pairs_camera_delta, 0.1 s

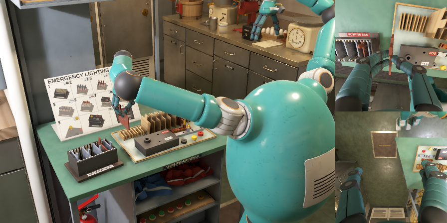R 439 -346 1546, 1 90 44, -84 25 -49, 126, tips 0 -75 146, 12 74 147, -12 74 147. L -186 3 1460, -6 88 47, 83 -22 51, 0, tips 0 8 145, 12 -8 146, -12 -8 146. Base. Camera 843, -1 -89 -45

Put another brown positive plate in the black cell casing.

R: position x=+0 y=+0 z=+0 | L: position x=-40 y=+17 z=-36 rotation rx=+0.2 ry=-0.9 rz=+0.0 thumb thumb_x=+0 thumb_y=-19 thumb_z=-11 index index_x=+0 index_y=+15 index_z=-7 middle middle_x=+0 middle_y=+15 middle_z=-7
